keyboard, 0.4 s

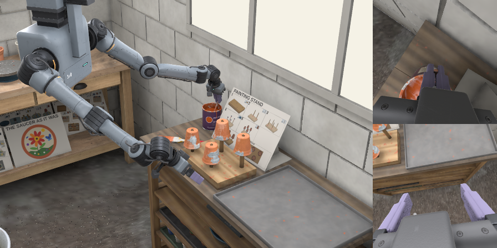R 9 1123 1651, 54 76 35, 55 0 -84, 94. L 169 1306 2657, 20 93 30, 83 0 -55, 6. Base. Camera 2300, 0 48 88, 100 1 0

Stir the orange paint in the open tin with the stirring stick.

L> a7 r12 s8 i5 l3 x6
